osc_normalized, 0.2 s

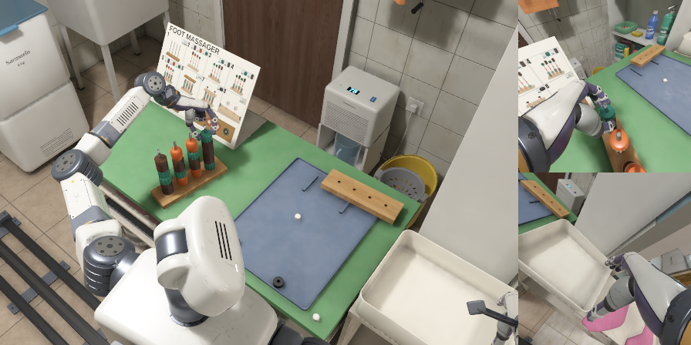R 354 -518 272, 0 0 -100, 100 0 0, 96, tips 15 -12 123, 21 106 124, 4 106 125, -13 107 122, -28 104 102. L 615 357 177, -21 -42 -88, -89 46 0, 31, tips 15 -22 124, 24 -68 125, 7 -69 125, -10 -43 56, -22 -42 51. Base. Camera -203 -269 1186, 57 31 -76, 48 -88 0

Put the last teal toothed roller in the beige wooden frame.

[0.000, 0.000, 0.000, 0.000, 0.000, 0.000, -1.00, 0.000, 0.000, 0.000, 0.000, 0.000, 0.000, 0.000, 0.000, 0.000, 0.000, 0.000, 0.000, 0.000, 0.000, 0.000, 0.000, 0.000, 0.048, 0.000, 0.000, 0.000, 0.17, 0.000, 0.040, 0.001, 0.001, -0.047, 0.002, 0.000, -0.050, 0.002, 0.000, 0.000, 0.000, 0.000, 0.000, 0.000, 0.000, 0.000, 0.000]
